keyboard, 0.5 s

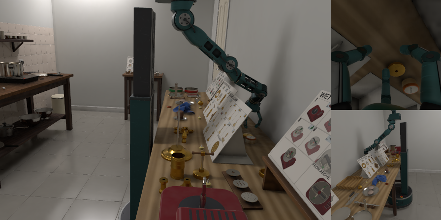R 550 482 1481, 0 100 0, 25 0 -97, 64, tips 0 -40 153, 35 20 153, -35 20 153. Base. Camera 535, 1 26 96, 100 -4 0

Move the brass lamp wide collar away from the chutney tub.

> a15 r4 s49 q10
